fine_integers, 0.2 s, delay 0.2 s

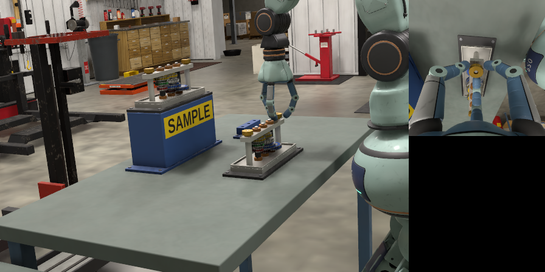R 251 -151 115, 0 0 -100, -65 76 0, 32, tips 0 -24 147, 21 12 147, -21 12 147. Base. Camera 262 1411 438, 12 -96 -23, -99 -11 -8
25110,-15098,11461,-10866,29464,70,3153,0,-2377,14722,2051,1155,14675,-2103,1154,14708,0,0,0

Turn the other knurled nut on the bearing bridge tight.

25077,-15176,11477,-9146,30031,51,989,0,-1786,14601,1672,947,14595,-1503,854,14708,-3,-6,0
